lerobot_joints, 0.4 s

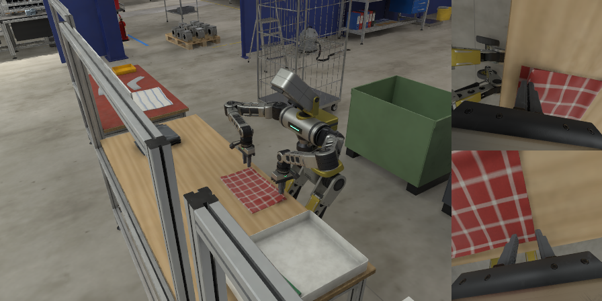R joints 88 50 -93 131 -94 87 81, 323 -158 855, 0 0 -100, -2 -100 0, 36. L joints 110 43 -122 137 -97 67 2, 301 146 840, 7 0 -100, 100 -2 7, 2. Torso joints 336. Base. Camera 1201 1334 1977, -38 -77 -51, -88 48 -6
{"right_j1.pos": 87.7, "right_j2.pos": 50.3, "right_j3.pos": -93.3, "right_j4.pos": 130.5, "right_j5.pos": -94.4, "right_j6.pos": 87.0, "right_j7.pos": 81.4, "right_grip.pos": 33, "left_j1.pos": 110.3, "left_j2.pos": 42.7, "left_j3.pos": -121.7, "left_j4.pos": 137.1, "left_j5.pos": -97.0, "left_j6.pos": 67.4, "left_j7.pos": 1.5, "left_grip.pos": 2, "t1.pos": 336.1, "forward.pos": 0.0, "left.pos": 0.0, "turn_left.pos": 0.0}

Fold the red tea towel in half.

{"right_j1.pos": 87.7, "right_j2.pos": 50.3, "right_j3.pos": -93.3, "right_j4.pos": 130.5, "right_j5.pos": -94.4, "right_j6.pos": 87.0, "right_j7.pos": 81.4, "right_grip.pos": 33, "left_j1.pos": 109.1, "left_j2.pos": 42.3, "left_j3.pos": -123.6, "left_j4.pos": 142.0, "left_j5.pos": -108.0, "left_j6.pos": 68.0, "left_j7.pos": 10.3, "left_grip.pos": 0, "t1.pos": 336.1, "forward.pos": 0.0, "left.pos": 0.0, "turn_left.pos": 0.0}
